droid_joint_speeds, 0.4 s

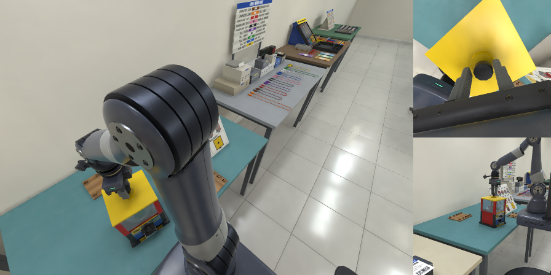R joints -10 15 105 0 60 -48, 397 60 1026, 0 0 -100, 84 -53 0, 39. Torso joints 531. Base. Camera -5 92 1560, 47 -54 -70, -75 -66 0

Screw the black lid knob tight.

[0.00, 0.00, 0.00, -0.01, 0.00, -1.36, 0.64, 0.000, 0.000, 0.000, 0.000]
